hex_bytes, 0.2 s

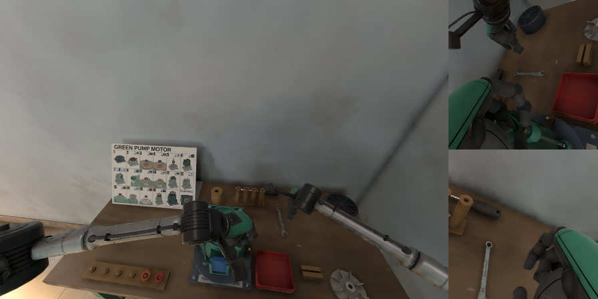R 253 549 387, 0 100 0, 44 0 90, 12, tips 17 28 106, 17 66 108, 6 43 74, -10 40 66, -21 39 60. L 40 478 232, 1 100 1, -78 1 -63, 0, tips 13 -38 106, 25 -53 108, 7 -44 76, -10 -41 68, -21 -40 61. Base. Camera 693, 0 57 82, 100 0 0

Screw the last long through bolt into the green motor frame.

800800800800800800DF1800800800800800800800800800800800800800800800800800800800800800FD97EF8167FE81A7E3801800800800800800800800800800800800800
